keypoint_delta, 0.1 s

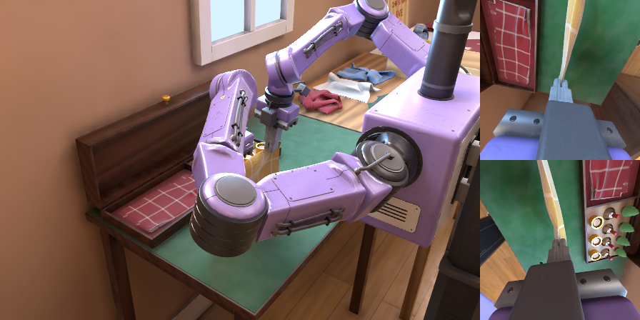R 81 528 967, -9 99 8, -79 -12 61, 2. L -30 529 826, -9 99 8, 79 12 -61, 2. Base. Camera 692, 0 51 86, 100 0 0

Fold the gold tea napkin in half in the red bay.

R465499469494500503488497509 L466499469495500502488497507 B500500500
